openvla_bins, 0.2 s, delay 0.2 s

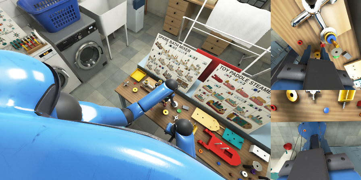R 212 270 690, 0 47 88, 87 44 -24, 32. L 204 78 836, 0 47 88, 99 -11 6, 35. Base. Camera 868, 0 -47 -88

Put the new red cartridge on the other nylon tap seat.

128 128 128 128 128 128 87 131 130 129 128 128 126 96 128 128 128
